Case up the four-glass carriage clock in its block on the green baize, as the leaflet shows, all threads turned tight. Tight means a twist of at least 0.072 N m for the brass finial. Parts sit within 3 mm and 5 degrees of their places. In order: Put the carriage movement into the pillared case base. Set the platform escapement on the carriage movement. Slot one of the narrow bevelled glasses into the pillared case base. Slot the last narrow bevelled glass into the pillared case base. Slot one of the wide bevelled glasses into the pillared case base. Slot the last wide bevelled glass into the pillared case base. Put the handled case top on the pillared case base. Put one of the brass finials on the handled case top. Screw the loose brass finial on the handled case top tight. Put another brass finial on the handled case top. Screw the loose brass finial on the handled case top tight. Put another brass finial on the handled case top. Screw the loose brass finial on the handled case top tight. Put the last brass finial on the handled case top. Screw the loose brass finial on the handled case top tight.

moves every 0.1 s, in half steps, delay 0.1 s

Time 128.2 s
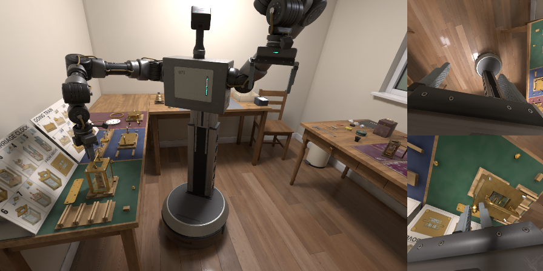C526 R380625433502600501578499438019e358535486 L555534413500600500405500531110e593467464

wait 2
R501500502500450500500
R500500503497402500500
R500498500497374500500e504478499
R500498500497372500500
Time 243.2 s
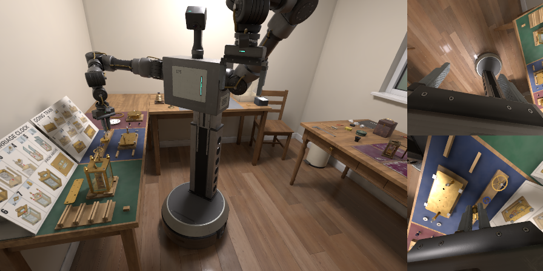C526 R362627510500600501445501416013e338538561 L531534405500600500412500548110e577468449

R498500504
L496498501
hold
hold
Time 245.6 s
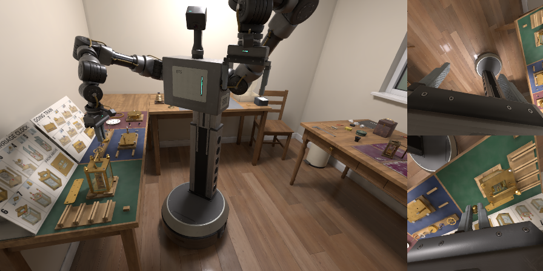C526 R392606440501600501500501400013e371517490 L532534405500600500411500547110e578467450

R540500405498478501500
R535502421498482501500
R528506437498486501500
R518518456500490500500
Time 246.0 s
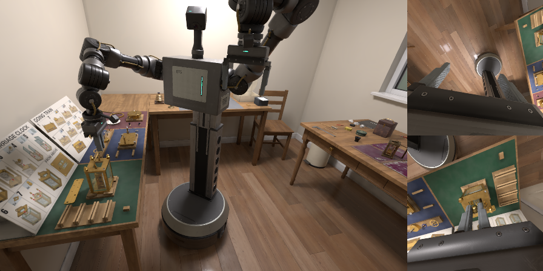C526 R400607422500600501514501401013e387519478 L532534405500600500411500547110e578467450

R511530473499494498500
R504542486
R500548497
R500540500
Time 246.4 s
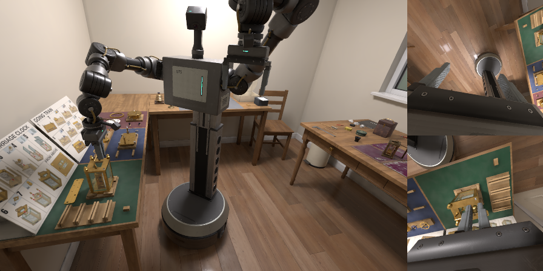C526 R402612417501600501518501402013e390523475 L532534405500600500411500547110e578467450

R500528500
R500512500
hold
hold
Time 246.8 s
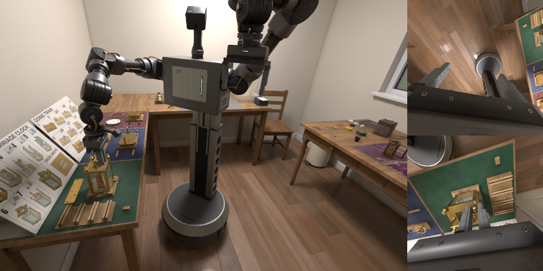C526 R402618417501600500518500402013e390527474 L532534405500600500411500547110e578467450

R500500500500498500500
hold
hold
hold
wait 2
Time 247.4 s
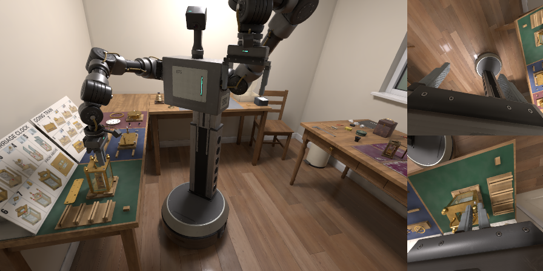C526 R402618416501600500519500402013e390527474 L532534405500600500411500547110e578467450

R498512501500492500500
R498524501500484500500
R498526501500482500500
R498520501500486500500
hold
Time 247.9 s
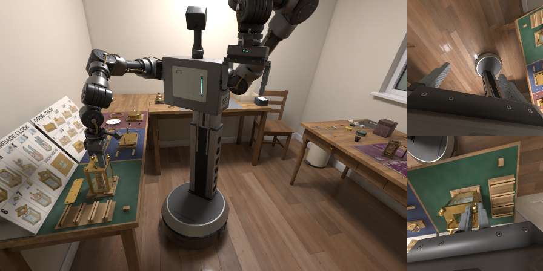C526 R402622417501600501528500404013e390530473 L532534405500600500411500547110e578467450

R500504500
hold
hold
hold
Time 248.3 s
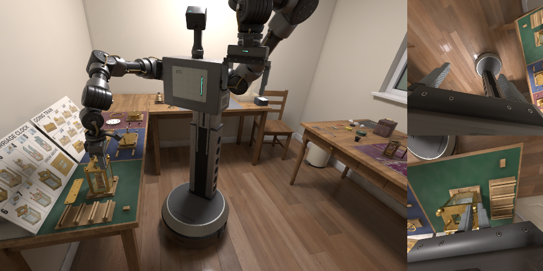C526 R402623417501600501530500405013e390530473 L532534405500600500411500547110e578467450

R498504501
R498508501
R498510501
R500508500502498499500
R500506500
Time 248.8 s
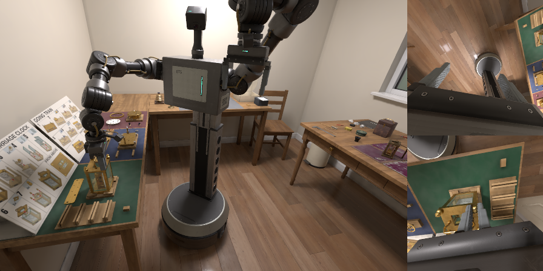C526 R401624417501600501530500405013e390531473 L532534405500600500411500547110e578467450

R500502500500500500500
hold
hold
R500502500500548500490
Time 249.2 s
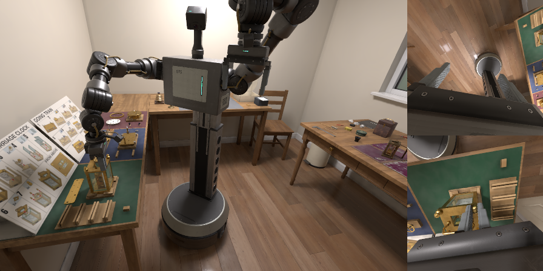C526 R401625417501600501530501405013e391531473 L532534405500600500411500547110e578467450

R500502500500598500500
R500502500503626500500
R500502500503630500500
R500502500501630502500e497514500
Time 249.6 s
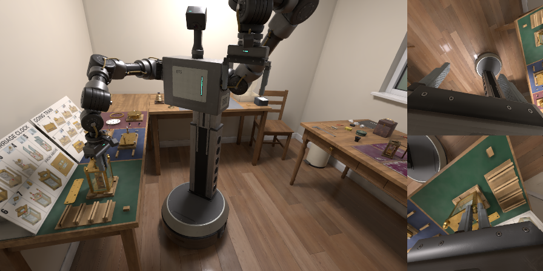C526 R401625417501600501478501402013e389535473 L532534405500600500411500547110e578467450

R500502500501630502500e500502500
R500502500503628500500e500494500
R500502500503628500500
R500502500503628500500e502506499
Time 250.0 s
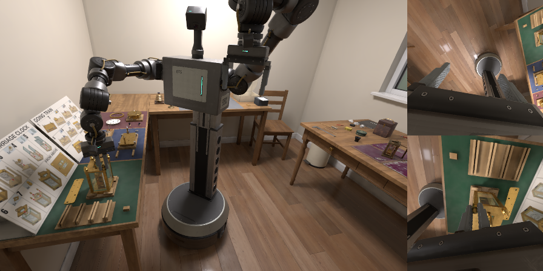C526 R401625417501600501411501455013e389536473 L532534405500600500411500547110e578467450

R500502500501630502500e500500500
R500502500501628502500e498492501
R500502500501630502500e500500500
R500502500503630500500e502502499
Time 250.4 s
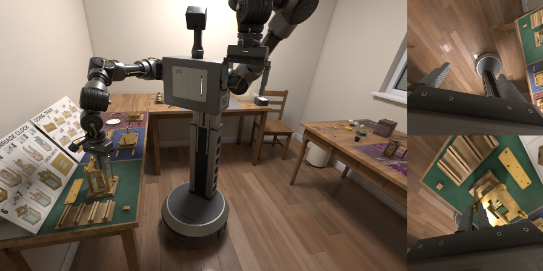C526 R401625417501600501408501540013e389536473 L532534405500600500412500547110e578468450

R500502500503630500500e502502499
R500502500503628500500e502502499
R500502500501628502500e500502500
R500502500503630500500e500498500
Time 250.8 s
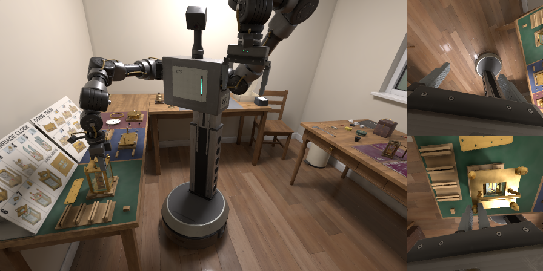C526 R401625417501600501484499599013e389536473 L532534405500600500411500547110e578467449

R500502500503630500500e500498500
R500502500503630500500e500498500
R500502500503628500500e500498500
R500502500503628500500
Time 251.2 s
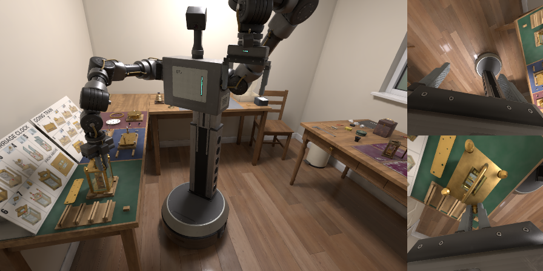C526 R401625417501600501558499581013e389536473 L532534405500600500411500547110e578468450

R500502500503630500500e502504499
R500502500503630500500e502500499
R500502500503628500500
R500500500501630502500e500506500
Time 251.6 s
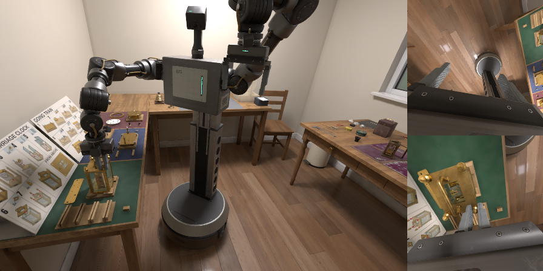C526 R401625417501600501600499496013e389537473 L532534405500600500411500547110e578467449

R500500500501622502510
R500500500500580500506
hold
R500502500500506500500
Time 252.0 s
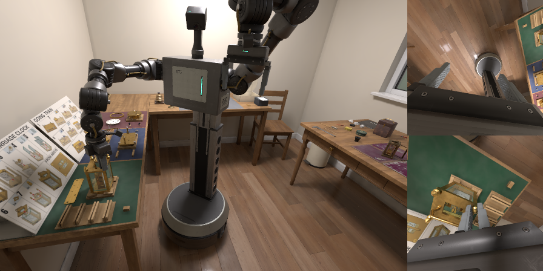C526 R401625417501600501576500435018e388538473 L532534405500600500411500547110e578468450

R500500500
hold
hold
hold
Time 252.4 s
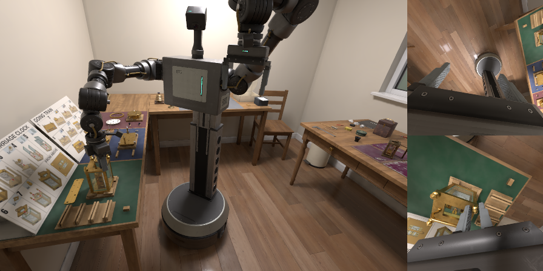C526 R401625417501600501574500433019e388539473 L532534405500600500411500547110e578468450

hold
R500500500500452500500e504482499
R500500500499402498500
R501500502499374498500
R501500502499372498500
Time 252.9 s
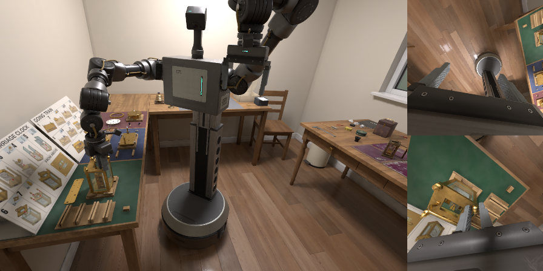C526 R401625417501600501591499459019e389536473 L532534405500600500411500547110e578468450

R501500502499370498500
R500498500497372500500e514464498
R498500501497370500500e512472498
R498498501497372500500e504490499
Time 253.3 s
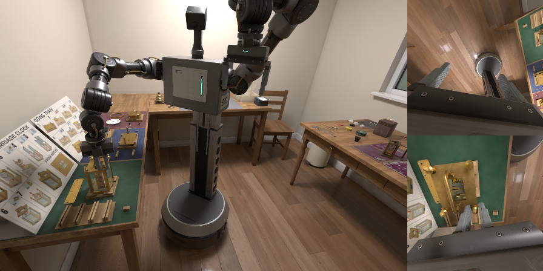C526 R401625417502600501590498544019e391531473 L532534405500600500411500547110e578468450

R500498500499372498500e497506500
R500500500499370498500e500502500
R500500500497370500500e500500500
R500500500497370500500
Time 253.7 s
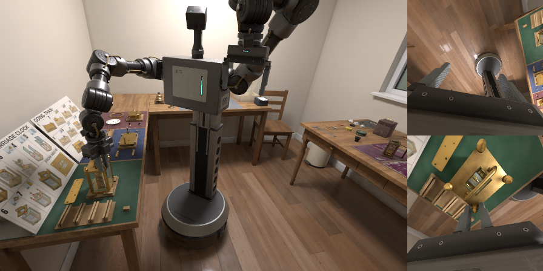C526 R401625417502600501523499597019e391530473 L532534405500600500411500547110e578467449

R500498500497370500500e500498500
R500498500499370498500e500500500
R501500502499372498500e497506500
R500500500497372500500e502500499
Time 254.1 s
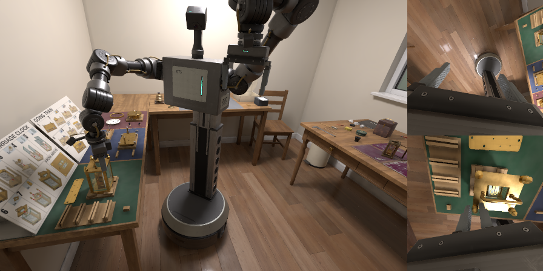C526 R401625417502600501430500572019e391529473 L532534405500600500411500547110e578467450

R500500500497370500500e498498501
R500500500497370500500e500500500
R500498500499370498500e500502500
R498500501499372498500e500500500
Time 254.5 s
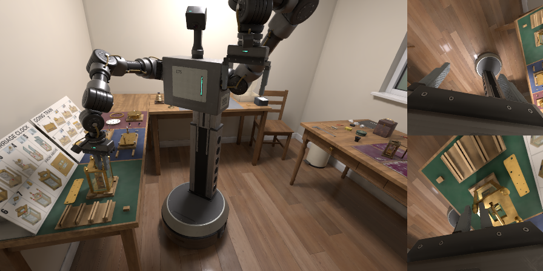C526 R402625417501600501400501491019e391529473 L532534405500600500411500547110e578468450

R500500500499372498500e500500500
R500500500497370500500e500498500
R501500502497370500500e500500500
R501500502499372498500e503494500
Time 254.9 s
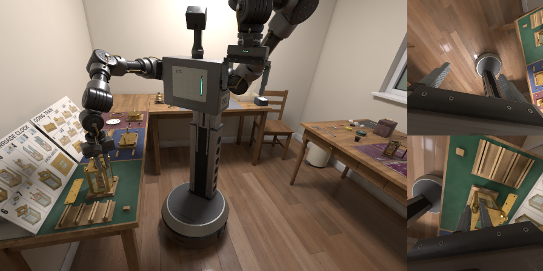C526 R401625417501600501435502424019e391529473 L532534405500600500411500547110e578467449

R500498500499372498500
R500498500499380498481
R500500503500420500500
R500500500500466500500
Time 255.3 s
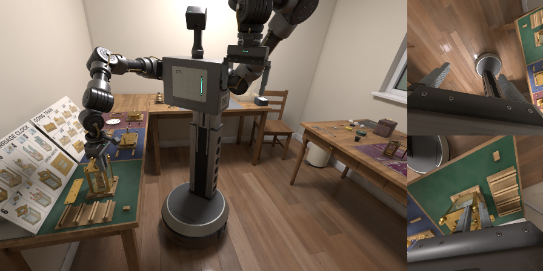C526 R401625417502600501516501401018e393526473 L532534405500600500411500547110e578468450

hold
hold
hold
hold
R498500501500550500500
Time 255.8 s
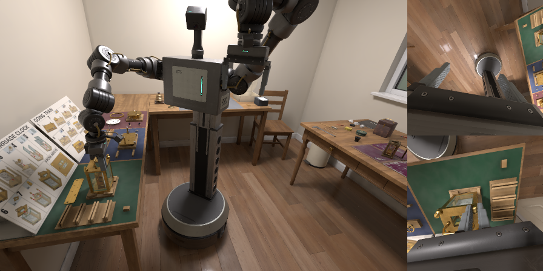C526 R402625417501600501530501405013e394525473 L532534405500600500411500547110e578468450

R498500501501598502500
R498500501501628502500
R498500501501628502500
R500500503501628502500
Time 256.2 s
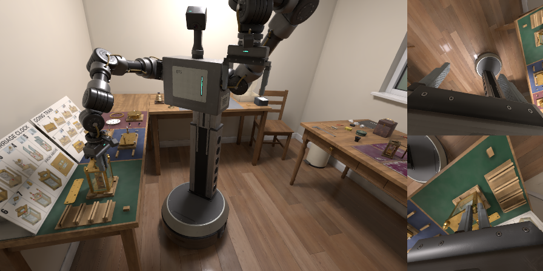C526 R402625417501600501467501406013e391530473 L532534405500600500411500547110e578468450

R500500503503628500500
R500500503503628500500
R500500503503628500500e493520501
R500500503503630500500e497512500
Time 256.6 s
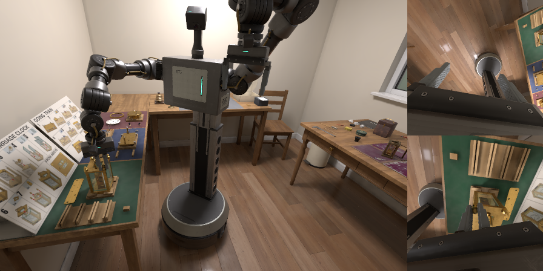C526 R401625416501600500406501465013e389536473 L532534405500600500411500547110e578468450

R501500504503628500500e502506499
R501500504503628500500e500502500
R501500504503628500500e500500500
R503500503503630500500e500498500
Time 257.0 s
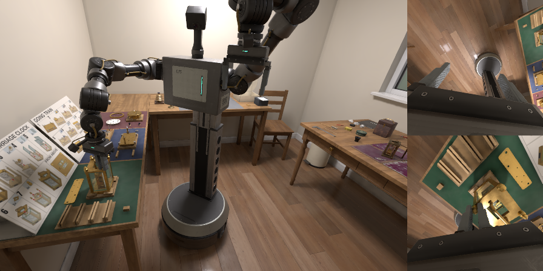C526 R401625416501600500409501540013e388536473 L532534405500600500411500547110e578467449

R503500503503630500500e506496498
R503500503503630500500e502502499
R503500503503628500500e502500499
R503500503503628500500e502502499
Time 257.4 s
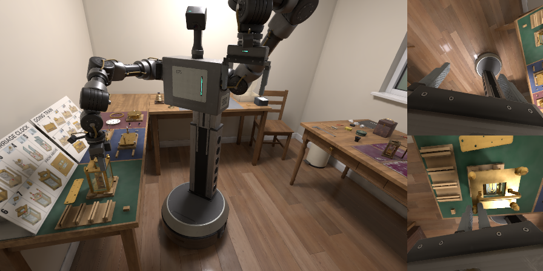C526 R401625417501600500475500597013e388536473 L532534405500600500411500547110e578467450

R504500502503626500500e506498498
R504500502503628500500e506498498
R503500500502628499500e506500498
R503500500502628499500e500502500
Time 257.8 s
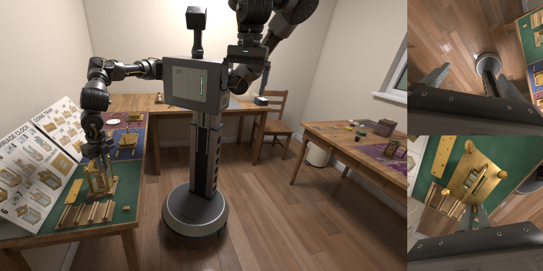C526 R401625417501600501567499574013e389536473 L532534405500600500412500547110e578467449

R503500500502628499500e500502500
R503500500502628499500e498502501
R503500500502630499500e500502500
R502500499503628500500
